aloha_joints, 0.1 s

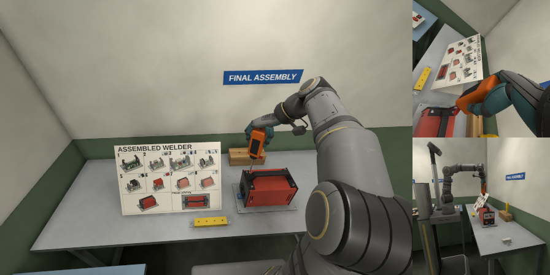R joints 61 3 40 90 34 80 -83, 438 -46 345, 1 -2 -100, 54 84 -1, 36, tips 15 16 105, 18 65 105, 4 64 106. Torso joints 583. Base. Camera 25 153 716, 77 -5 -64, -7 -100 0
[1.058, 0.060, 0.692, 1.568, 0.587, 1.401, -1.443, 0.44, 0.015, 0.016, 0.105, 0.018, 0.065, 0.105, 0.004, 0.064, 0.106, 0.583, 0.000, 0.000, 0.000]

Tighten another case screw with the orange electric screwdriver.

[1.081, 0.041, 0.676, 1.600, 0.604, 1.500, -1.599, 0.26, 0.016, 0.045, 0.095, 0.017, 0.049, 0.102, 0.004, 0.051, 0.102, 0.583, 0.000, 0.000, 0.000]
